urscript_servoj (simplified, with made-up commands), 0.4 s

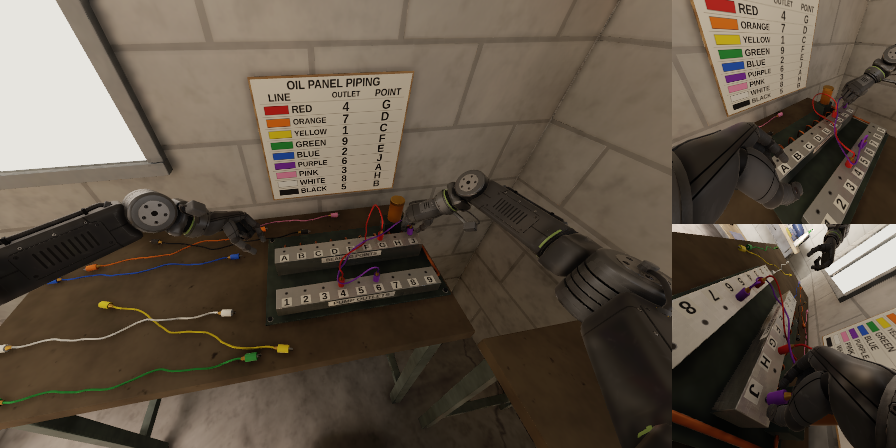R joints 71 38 -72 57 110 -63 -86, 647 -218 89, 27 3 -96, 4 100 4, 13, tips 13 21 104, 13 57 105, 6 36 62, -8 34 56, -18 32 50. L joints 76 67 -80 108 102 -44 35, 508 176 178, -23 -61 -76, -97 23 11, 17, tips 13 -19 104, 13 -60 106, 5 -37 63, -8 -33 56, -18 -33 50. Torso joints 745. Base. Head 0 42. Camera 138 0 572, 74 0 -67, 0 -100 0
right: servoj([1.2476, 0.6665, -1.2578, 0.9965, 1.9285, -1.1017, -1.4924])
right: rq_move(214)
right: set_thumb([0.013, 0.021, 0.104])
right: set_index([0.013, 0.057, 0.105])
right: set_middle([0.006, 0.036, 0.062])
right: set_ring([-0.008, 0.034, 0.056])
right: set_little([-0.018, 0.032, 0.050])
left: servoj([1.3296, 1.1690, -1.3985, 1.8854, 1.7775, -0.7681, 0.6176])
left: rq_move(202)
left: set_thumb([0.013, -0.019, 0.104])
left: set_index([0.013, -0.060, 0.106])
left: set_middle([0.005, -0.037, 0.063])
left: set_ring([-0.008, -0.033, 0.056])
left: set_little([-0.018, -0.033, 0.050])
set_torso([0.745])
set_base([0.000, 0.000, 0.0000])
set_head([0.0009, 0.7331])

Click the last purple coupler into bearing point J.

right: servoj([1.3155, 0.6569, -1.3238, 0.9996, 1.9263, -1.1079, -1.4521])
right: set_thumb([0.012, 0.021, 0.104])
right: set_index([0.013, 0.058, 0.105])
right: set_middle([0.006, 0.036, 0.063])
right: set_little([-0.017, 0.032, 0.049])
left: servoj([1.3310, 1.1690, -1.3980, 1.8860, 1.7776, -0.7696, 0.6188])
left: rq_move(201)
left: set_index([0.012, -0.060, 0.106])
set_base([0.000, 0.000, -0.0003])
